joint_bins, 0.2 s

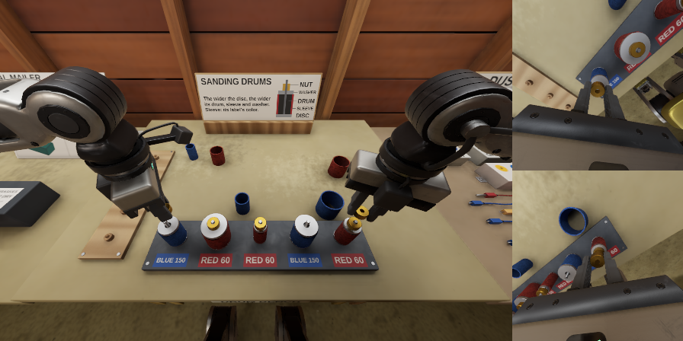R joints 86 62 -77 140 -84 98 -78, 287 -205 969, 0 -1 -100, -41 -91 1, 24. L joints 94 57 -85 138 97 -94 20, 292 180 971, 1 0 -100, -87 -49 -1, 24. Torso joints 391. Base. Head 0 47. Camera 119 0 1264, 68 0 -73, 0 -100 0

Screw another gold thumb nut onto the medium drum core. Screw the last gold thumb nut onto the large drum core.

129 89 129 124 128 130 109 49 128 132 129 134 129 128 143 48 128 128 128 128 128 128
